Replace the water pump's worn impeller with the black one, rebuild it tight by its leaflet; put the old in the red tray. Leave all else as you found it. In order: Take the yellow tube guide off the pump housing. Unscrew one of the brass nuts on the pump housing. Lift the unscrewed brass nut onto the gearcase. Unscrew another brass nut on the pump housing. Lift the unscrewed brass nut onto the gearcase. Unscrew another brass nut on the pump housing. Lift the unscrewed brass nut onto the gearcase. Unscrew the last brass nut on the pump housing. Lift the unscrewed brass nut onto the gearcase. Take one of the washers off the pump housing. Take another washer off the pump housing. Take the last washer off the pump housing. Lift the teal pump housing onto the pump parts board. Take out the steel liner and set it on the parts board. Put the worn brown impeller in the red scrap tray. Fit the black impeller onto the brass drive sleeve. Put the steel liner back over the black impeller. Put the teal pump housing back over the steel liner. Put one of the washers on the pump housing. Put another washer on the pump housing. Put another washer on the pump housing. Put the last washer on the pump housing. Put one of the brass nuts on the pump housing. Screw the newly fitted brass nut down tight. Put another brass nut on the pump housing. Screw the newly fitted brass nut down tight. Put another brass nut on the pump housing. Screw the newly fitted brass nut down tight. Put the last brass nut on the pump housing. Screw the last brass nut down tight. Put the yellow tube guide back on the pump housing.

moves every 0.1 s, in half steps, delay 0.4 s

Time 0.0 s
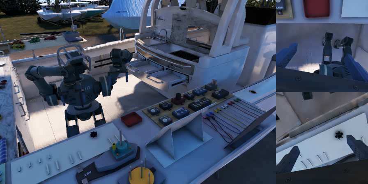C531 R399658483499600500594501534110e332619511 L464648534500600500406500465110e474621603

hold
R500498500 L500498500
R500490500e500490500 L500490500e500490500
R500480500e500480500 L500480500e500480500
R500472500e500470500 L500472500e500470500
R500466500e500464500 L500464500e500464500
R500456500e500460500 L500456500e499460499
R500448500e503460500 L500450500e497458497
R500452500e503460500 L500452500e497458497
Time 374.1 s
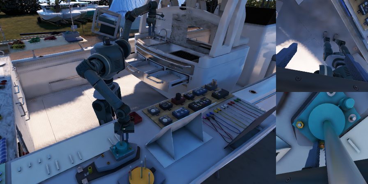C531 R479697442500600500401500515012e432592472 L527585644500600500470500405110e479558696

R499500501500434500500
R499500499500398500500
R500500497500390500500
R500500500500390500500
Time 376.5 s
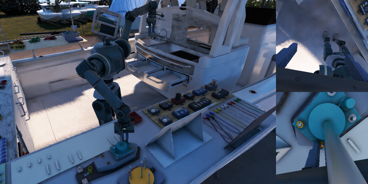C531 R479697442500600500401500514012e432592472 L527585644500600500470500405110e479558696

R500500500500436500500
R500500500500398500500
R499500499500390500500
R500500500500390500500
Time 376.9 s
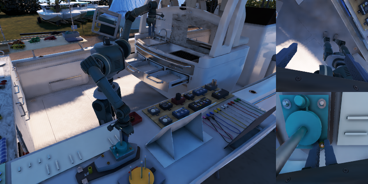C531 R479698442499600500434499575021e437589474 L527585644500600500470500405110e479558696

R500500500500408500491
R500500500500484500500
R497500500500566500500
R497500500500604500500
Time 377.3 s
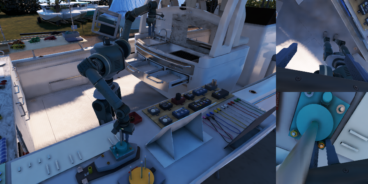C531 R479697442499600500400499509018e430594471 L527585644500600500470500405110e479558696

R497500500501612501500
R499500501501612501496
R499500501500604503500
R499500501500564503500
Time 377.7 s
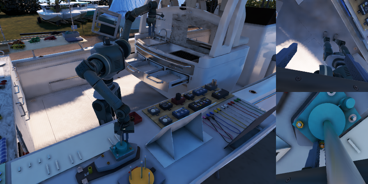C531 R479698442500600500401500515012e432592472 L527585644500600500470500405110e479558696

R499500501500522500500
hold
hold
R499500501500462500510
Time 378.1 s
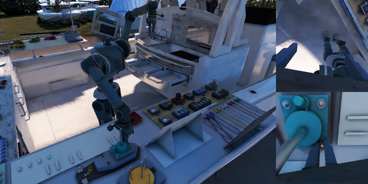C531 R479697442499600500439499580012e438588474 L527585644500600500470500405110e479558696

R497500500500422500506
R500500497500408500500
R501500499500408500500
R500498500500408500500
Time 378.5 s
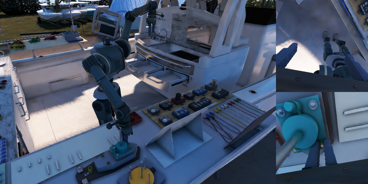C531 R479697442500600500440500580013e437589474 L527585644500600500470500405110e479558696

R500498500500414500500
R500500500500446500500
hold
hold
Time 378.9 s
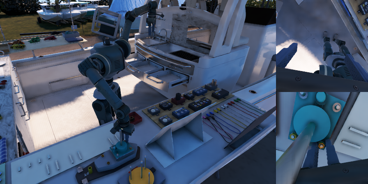C531 R479698442499600501403499522018e431593471 L527585644500600500470500405110e479558696

R500500500499500499482
R500500500
hold
hold
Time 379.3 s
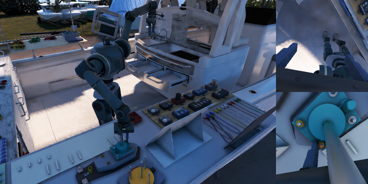C531 R479697442499600501401499490018e429595471 L527585644500600500470500405110e479558696

hold
hold
R497500500501506501500
R497500500501526501500
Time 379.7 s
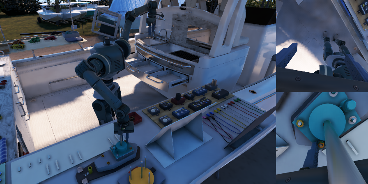C531 R479697442500600500401500489018e429594471 L527585644500600500470500405110e479558696

R497500500500548503500
R497500500499558501500
R497500500500562500500
R497500500501562501500
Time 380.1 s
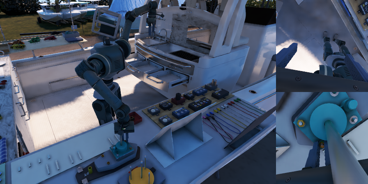C531 R480697442500600501400500494012e429594471 L527585644500600500470500405110e479558696

R497500500501562501500
R497500500500560500500
R497500500500556500500e512492505
R499500501501538501500
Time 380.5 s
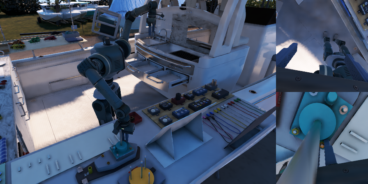C531 R479697442500600500406500535012e433591472 L527585644500600500470500405110e479558696

R499500501501516501510
R499500501500504500507
hold
R501500499
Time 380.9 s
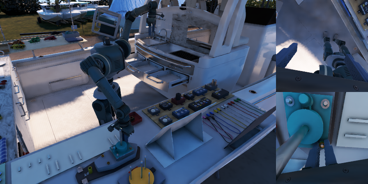C531 R479697442500600500428500570012e436589473 L527585644500600500470500405110e479558696

hold
hold
hold
R500500500500456500500
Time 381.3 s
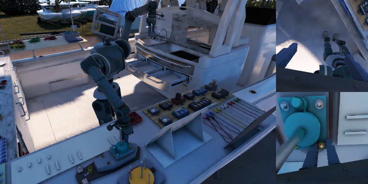C531 R479697442500600500431500572020e436589474 L527585644500600500470500405110e479558696

R500500500500410500500
R499500499500396500500
R499500499500396500500
R500500500500396500500
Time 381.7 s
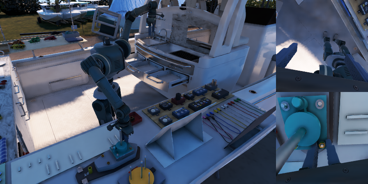C531 R479697442499600500422499562020e435590473 L527585644500600500470500405110e479558696

R500500500499404499500
R500500500499440499500
hold
R500500500500498500500
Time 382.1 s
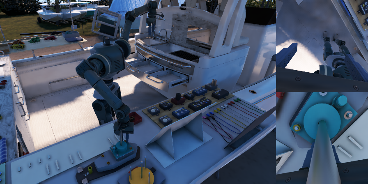C531 R479698442499600501401499487020e429595471 L527585644500600500470500405110e479558696

R500500500500500500480
hold
hold
hold
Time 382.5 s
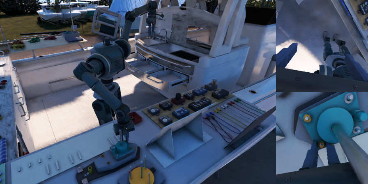C531 R479698442500600500408500461020e426597470 L527585644500600500470500405110e479558696

R496500498500504503500
R496500498500526503500
R496500498500550500500
R496500498500560500500
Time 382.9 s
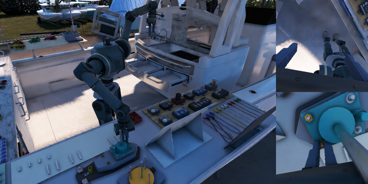C531 R480697442500600500408500461012e426597470 L527585644500600500470500405110e479558696

R496500498500564503500
R496500498500564503500
R496500498500562500500
R497500500500562500500
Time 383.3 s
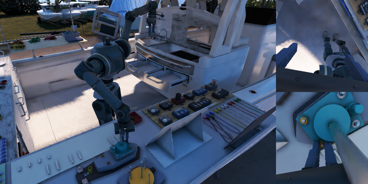C531 R480697443500600500401500488013e428595471 L527585644500600500470500405110e479558696

R497500500501558501500
R497500500500536503500
R497500500499514501510
R497500500500502500506
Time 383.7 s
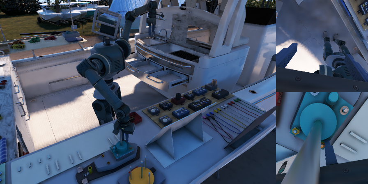C531 R479697442500600500406500534013e432592472 L527585644500600500470500405110e479558696

R500500500
hold
hold
hold
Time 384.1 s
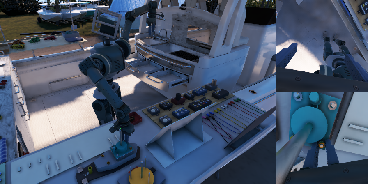C531 R479697442499600500413499549019e434591473 L527585644500600500470500405110e479558696

hold
R496482501500494500500
R487466504500486500500
R461468511500476500500
R431480516500470500500
R415494504500466500500
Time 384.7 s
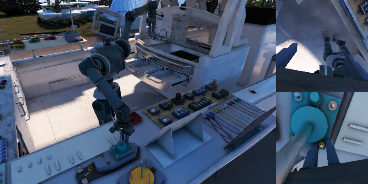C531 R479697442499600500412499548019e433590473 L527585644500600500470500405110e479558696

R412504482500466500500
R423512453501466501500
R439516431500466503500
R455522425499466501500
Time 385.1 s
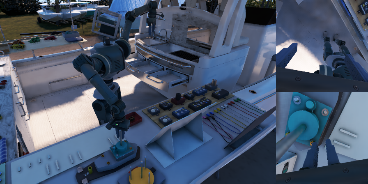C531 R468691444500600500405500530019e420585475 L527585644500600500470500405110e479558696

R469526426500466500500
R479524438500466500500
R485518457499460501500
R494510478499434501500
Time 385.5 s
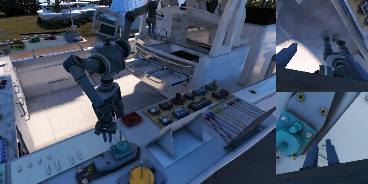C531 R453694433499600500400499504019e411593473 L527585644500600500470500405110e479558696

R497502494499406501500
R500498500499394499500
R500500500500392500500
R500502500500390500500
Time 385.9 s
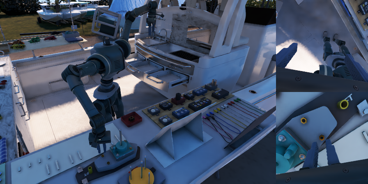C531 R449699421499600501404499473019e409603470 L527585644500600500470500405110e479558696

R500500500500398500500
R500500500500438500500
R500500500500478500500
hold
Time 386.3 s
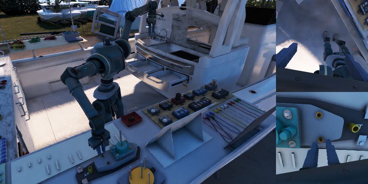C531 R449699421499600500452500412019e407606470 L527585644500600500470500405110e479558696

hold
R501502501500516500500
R501504501500530500500
R503508500500534500500
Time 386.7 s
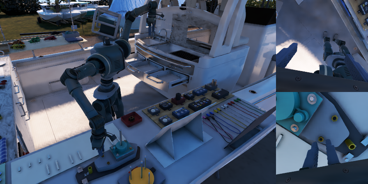C531 R449699421499600500490500401019e407606470 L527585644500600500470500405110e479558696

R503510500500534500500
R501512501500532500500
R503512503499530499500
R503516503499518499500
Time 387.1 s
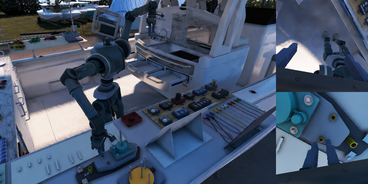C531 R449699421499600500475500403019e407607470 L527585644500600500470500405110e479558696

R500518500500506500500
R499514499
R500510500
hold
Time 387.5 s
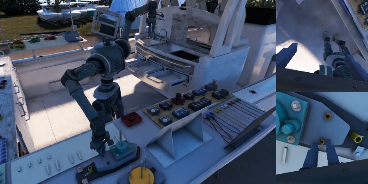C531 R450702422500600500454500411019e407608470 L527585644500600500470500405110e479558696

R500502500
R500500500500500500489
hold
hold
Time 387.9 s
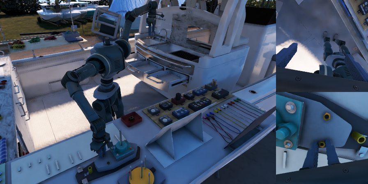C531 R449705422500600500453500412019e407610470 L527585644500600500470500405110e479558696

hold
hold
R501496499500500500495
R501492499
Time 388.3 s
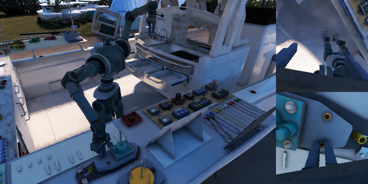C531 R449705422500600500453500412012e407610470 L527585644500600500470500405110e479558696

R500486500
R499482501
R499486501
hold
hold
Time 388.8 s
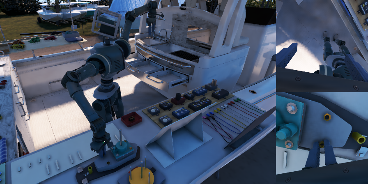C531 R450703422500600500453500412012e407609470 L527585644500600500470500405110e479558696

hold
R508482503500492500500
R516462509500484500500
R535448525499482501500
R552446537500480500500
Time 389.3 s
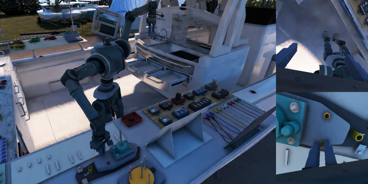C531 R449702422500600500453500412012e407607470 L527585644500600500470500405110e479558696

R548458535501480501500
R537474526500474500500
R520488514501442499500
R507496505501408499500
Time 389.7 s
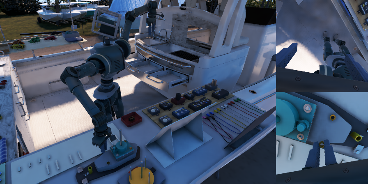C531 R455693426499600500463499407012e408601471 L527585644500600500470500405110e479558696

R500500500500394500500
R500502500500400500500
R500506500500438500500
R499510499
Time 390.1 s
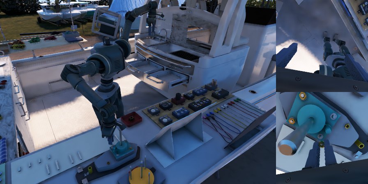C531 R462688431500600500498500400012e407601471 L527585644500600500470500405110e479558696

R500508500
R500504500500500500500
hold
hold
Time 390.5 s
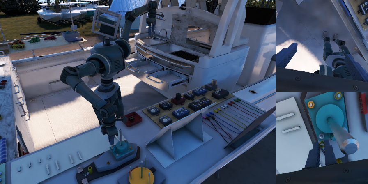C531 R462689431500600500554500416012e406604471 L527585644500600500470500405110e479558696

R501516501
R504530504
R503528503
R501518501
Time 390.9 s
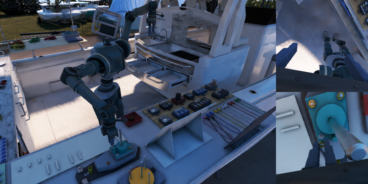C531 R462689430500600500554500416012e406604471 L527585644500600500470500405110e479558696

R500512500
R500510500
R500508500
R500506500
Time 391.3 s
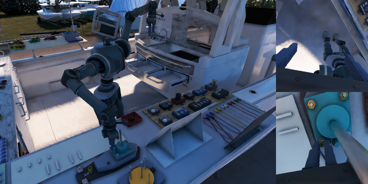C531 R462695431500600500554500416012e407607470 L527585644500600500470500405110e479558696

R500504500
hold
hold
hold
